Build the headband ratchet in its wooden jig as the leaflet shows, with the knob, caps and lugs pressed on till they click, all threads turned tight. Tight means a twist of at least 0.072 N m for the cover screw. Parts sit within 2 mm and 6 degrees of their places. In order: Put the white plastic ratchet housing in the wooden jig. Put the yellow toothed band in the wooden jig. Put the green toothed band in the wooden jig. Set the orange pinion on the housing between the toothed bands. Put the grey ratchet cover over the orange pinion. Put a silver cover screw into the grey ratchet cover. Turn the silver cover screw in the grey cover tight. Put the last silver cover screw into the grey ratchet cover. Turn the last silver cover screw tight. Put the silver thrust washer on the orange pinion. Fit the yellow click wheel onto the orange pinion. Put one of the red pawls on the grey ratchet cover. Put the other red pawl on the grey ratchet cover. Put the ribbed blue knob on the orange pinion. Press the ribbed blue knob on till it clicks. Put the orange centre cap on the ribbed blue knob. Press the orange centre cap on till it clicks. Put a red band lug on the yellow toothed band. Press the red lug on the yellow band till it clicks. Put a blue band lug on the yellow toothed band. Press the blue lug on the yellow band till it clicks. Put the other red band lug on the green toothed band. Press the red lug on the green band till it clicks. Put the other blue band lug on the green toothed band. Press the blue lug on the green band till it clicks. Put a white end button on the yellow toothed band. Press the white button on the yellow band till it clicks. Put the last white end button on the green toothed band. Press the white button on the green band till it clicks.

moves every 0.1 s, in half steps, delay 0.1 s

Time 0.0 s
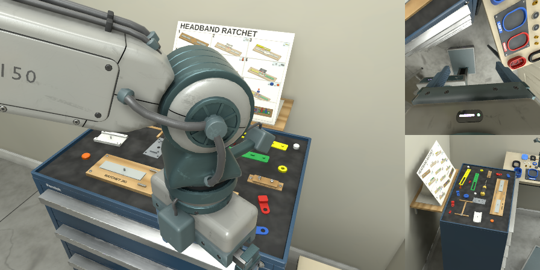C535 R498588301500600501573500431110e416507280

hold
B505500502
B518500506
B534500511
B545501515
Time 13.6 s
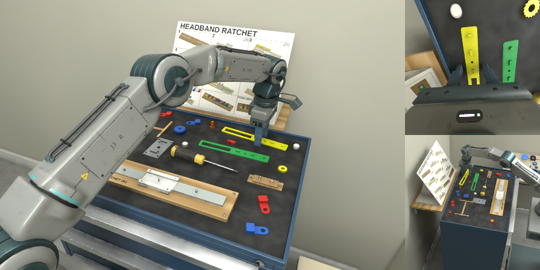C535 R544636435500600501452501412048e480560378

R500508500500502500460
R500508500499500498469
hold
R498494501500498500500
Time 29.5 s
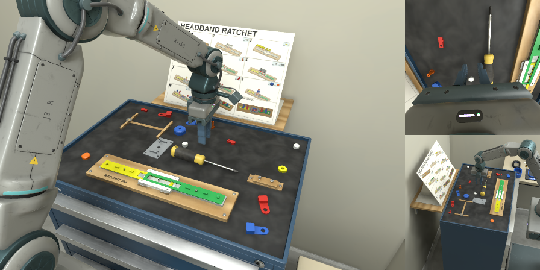C535 R501624426500600500462500407024e451529367

R522500609
R521502603
R518508583
R511520555
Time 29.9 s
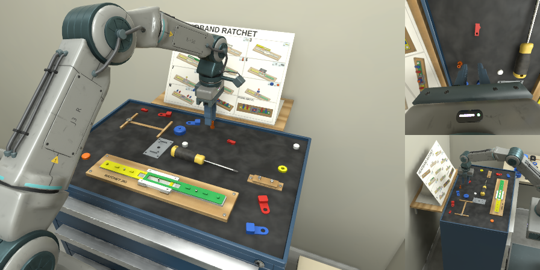C535 R505625449500600500462500407024e457545381

R506520530
hold
hold
hold
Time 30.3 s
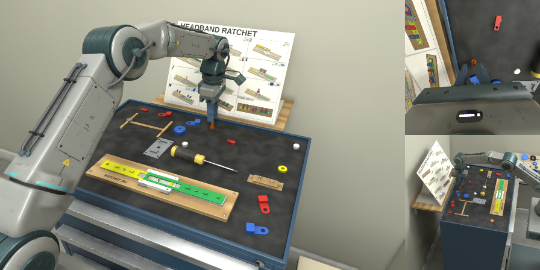C535 R506628454500600501462501407024e458549383

R500500500
R499506498
R500514496499500498500
R499520494
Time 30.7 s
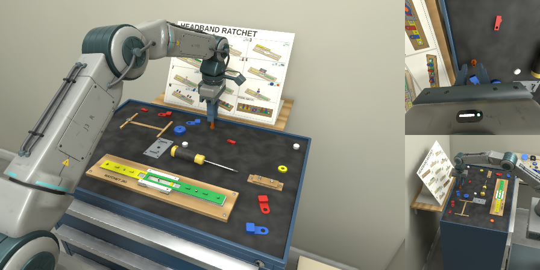C535 R506629454500600501462501407024e458549383

R500520496
R501516497
R500510500
hold
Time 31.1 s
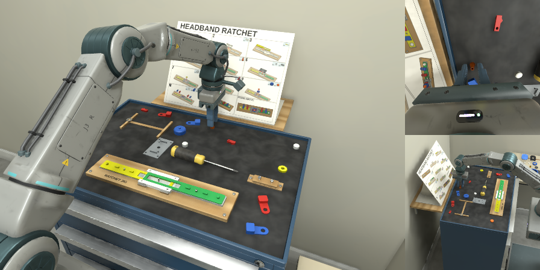C535 R506633453501600501462501407024e458549384

R500502500
hold
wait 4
R502498499
hold
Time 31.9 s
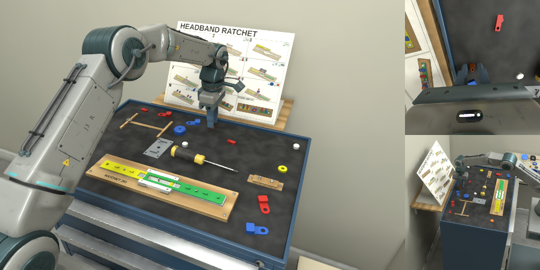C535 R506633453501600501462501407024e458550384

hold
hold
R500500500500500500476
hold
hold
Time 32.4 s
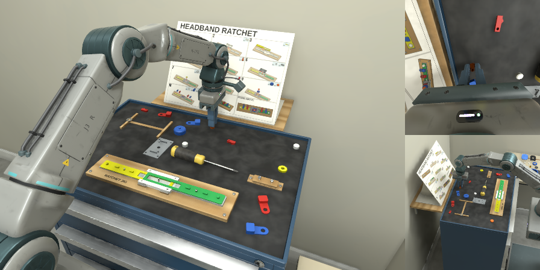C535 R507633453501600501462501407008e458550384

hold
R499496498
R497476493
R491452482
R477444453500498500500
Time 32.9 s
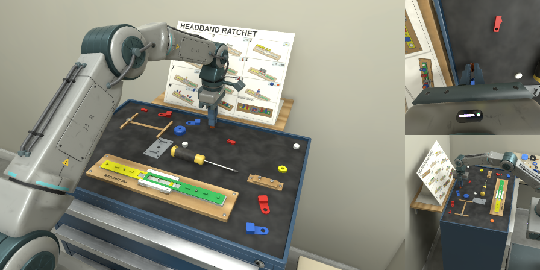C535 R506631453501600501462501407007e458548383

R463452424
R455470406500498500500
R451488399
R450498397498498501500
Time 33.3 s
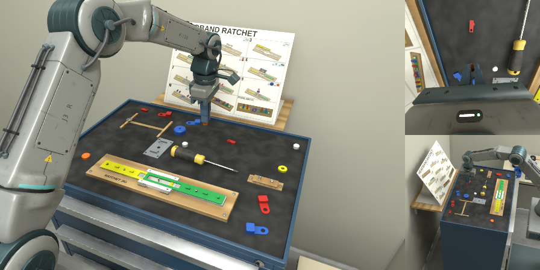C535 R499621438501600501463502407007e450532371

R450498397
R448500397498498501500
R448500397
R449500396500498500500
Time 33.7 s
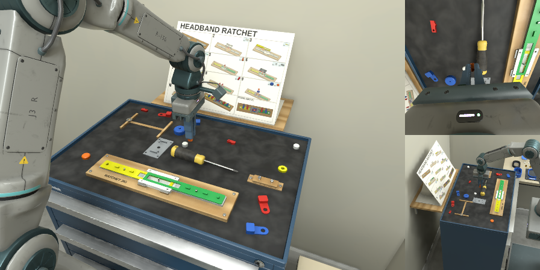C535 R488621416501600501465501406007e442518355

R450500397500498500500
R453500403499498503500
R458504414
R470514439498498501500
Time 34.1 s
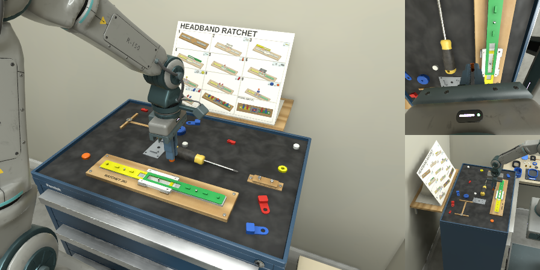C535 R476621391500600502466502406007e435509332

R482522462
R490518485
hold
hold
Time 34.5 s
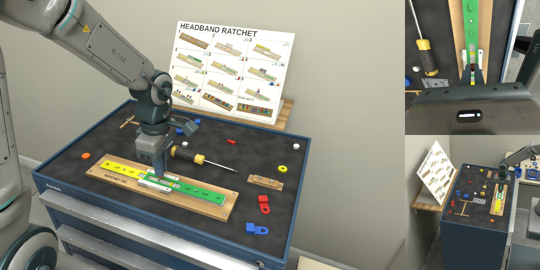C535 R472625384500600501467501406007e434508330

hold
hold
R496502502
R490504503
R490504503
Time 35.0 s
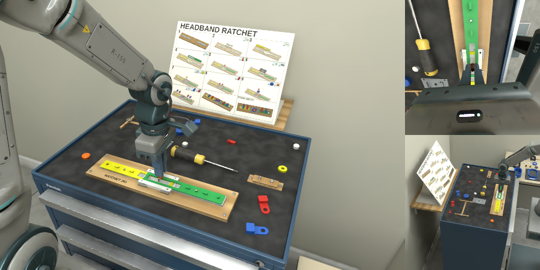C535 R472625384500600501467501406007e434508330

R493502503
R496502502
R498504501
R500506500
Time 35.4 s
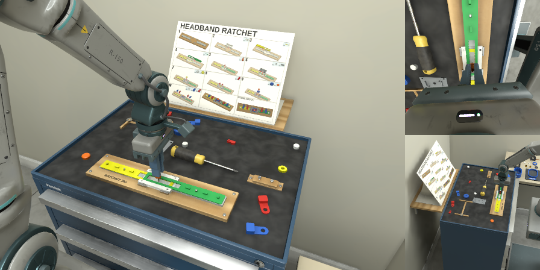C535 R470626385500600501467501406007e434508330

R500506500
R500506500
R500506500
hold
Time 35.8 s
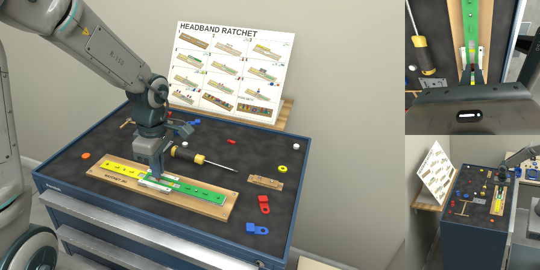C535 R470627385500600501467501406007e434509331

hold
hold
R502504499
R500508500
R500510500
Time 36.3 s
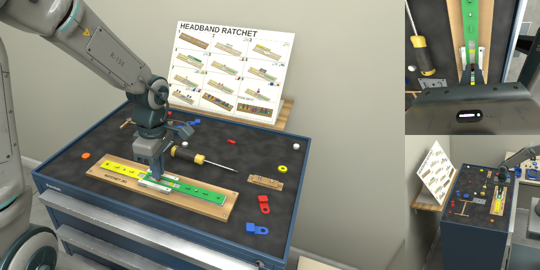C535 R471628385500600501467501406007e435509332

R500508500
hold
hold
hold
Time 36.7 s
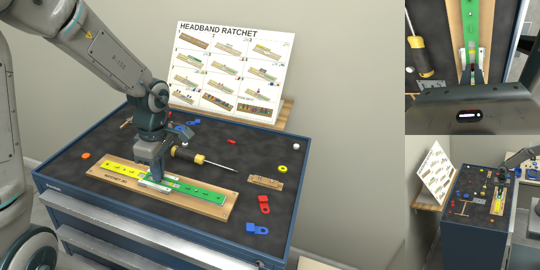C535 R471629385500600501467501406007e435509333

R500500500500500500512
hold
hold
hold
R499488503500496500500
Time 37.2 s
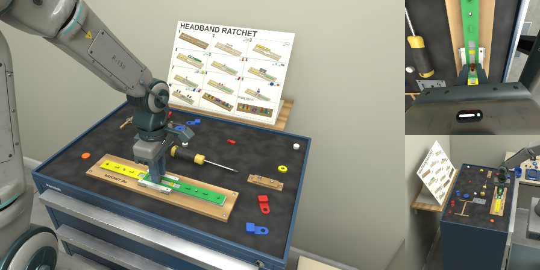C535 R471629385500600501467501406019e435509333

R500466509500488500500
R496462529500468500500
R490480558500442500500
R488496581500424500500
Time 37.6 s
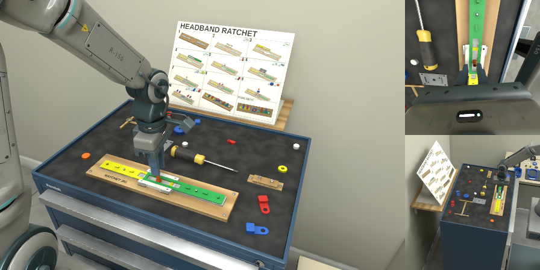C535 R470624388500600501478501402019e434509331

R489500588500418500500
R489500583500416500540
R489500583499416498540
R489506583499416498536
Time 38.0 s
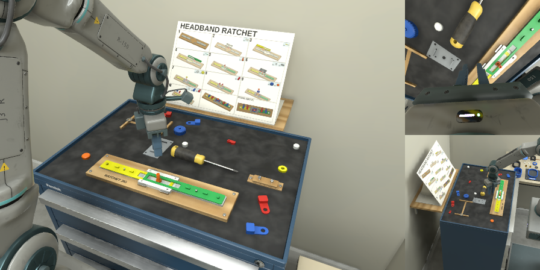C535 R467623408500600501545501411049e437513345

R488512581500418500500
R491522564500428500500
R494532543502446499500
R497528521503468501500
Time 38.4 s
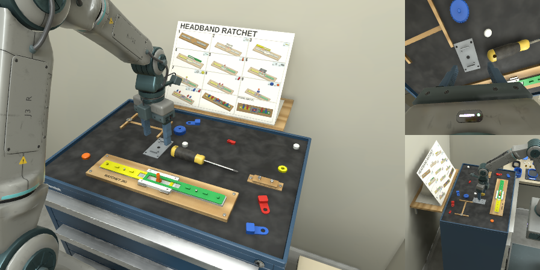C535 R465626422500600500583500445070e440518354

R499512507501486502500
R500502500
hold
hold
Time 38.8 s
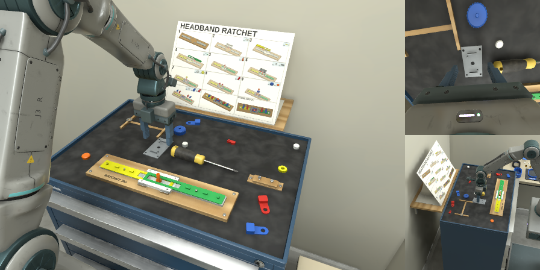C535 R465630425500600501591501458070e442520357

R502514499
R501526497499502498500
R499530498
R499524498
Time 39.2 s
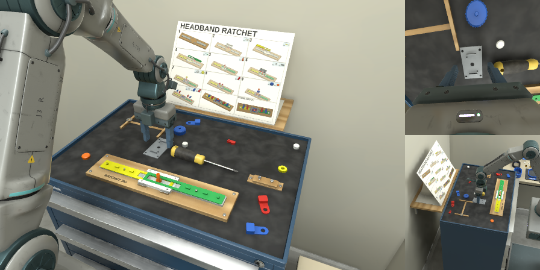C535 R465633425501600501590500457070e442521360

R500516500
R500510500
R500506500
hold
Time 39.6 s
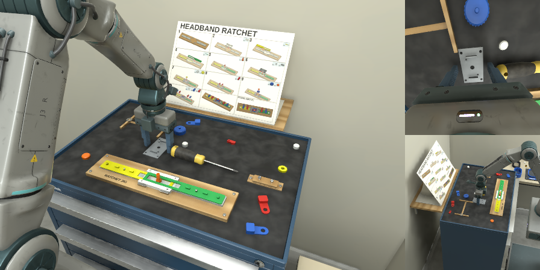C535 R465636425501600501590500457070e443522361

hold
R500504500500500500460
R500504500500500500460
R500504500500500500460
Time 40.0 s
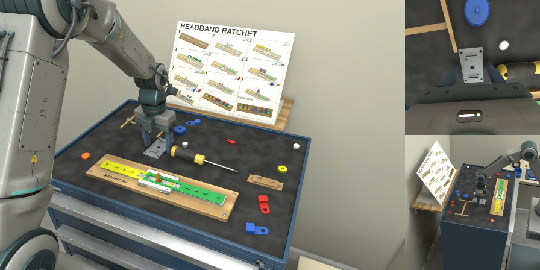C535 R465636425500600501590501457051e443522361

R500504500499500498490
R501488497500500500490
R502460495500502500490
R508438476500524500500
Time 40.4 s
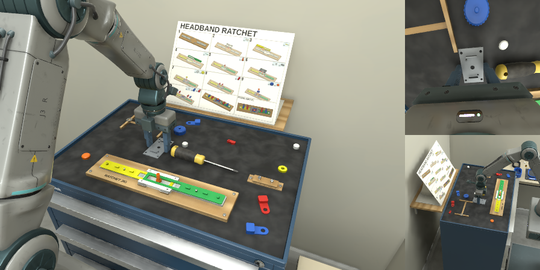C535 R465634425500600501590500457051e442521358

R519434448500558500500
R530448423500582500500
R536470409500590500500
R538488404500590500500
